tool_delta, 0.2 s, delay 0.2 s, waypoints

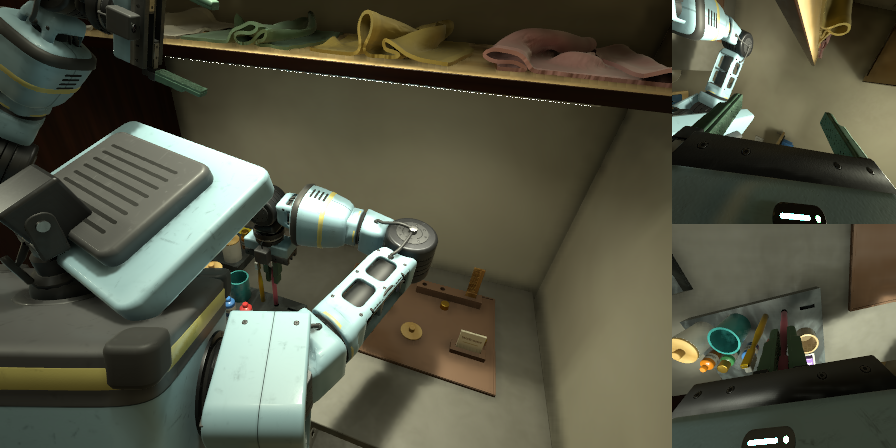R -136 605 641, 0 100 1, 93 0 -36, 11. L -189 87 557, 92 32 -21, 31 -95 -4, 110. Base. Camera 734, 2 57 82, 100 -3 0

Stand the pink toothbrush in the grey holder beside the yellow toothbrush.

R500501510499500500497 L500500500500500500500 B500499500
